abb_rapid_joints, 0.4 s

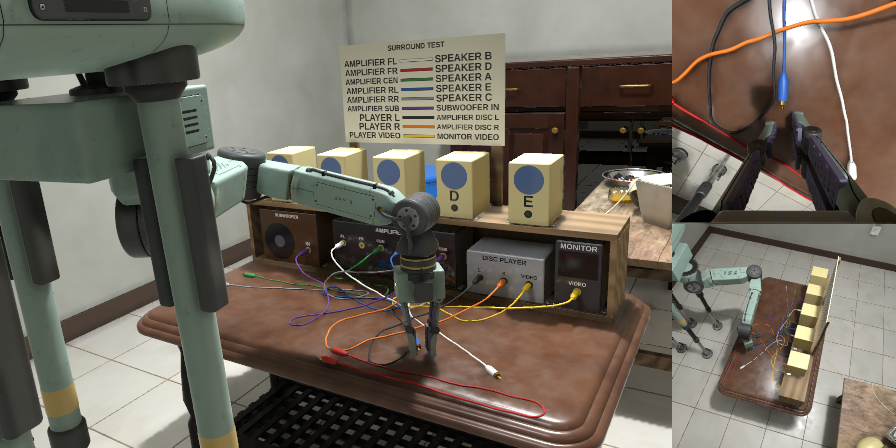R joints -25 89 102 118 -85 -79 57, 572 -236 28, -3 -2 -100, 50 -87 0, 19. Torso joints 394. Base. Camera -380 -588 562, 85 45 -28, 45 -89 -8
MoveAbsJ [-25.4,88.9,102.1,118.1,-85.0,-78.9,57.1], vmax, fine, tool0;
g_MoveTo 19.4;
Set_torso [393.7];
Set_base [0.0,0.0,0.0];

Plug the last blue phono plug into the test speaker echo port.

MoveAbsJ [-25.3,87.9,103.3,117.7,-83.6,-78.2,57.1], vmax, fine, tool0;
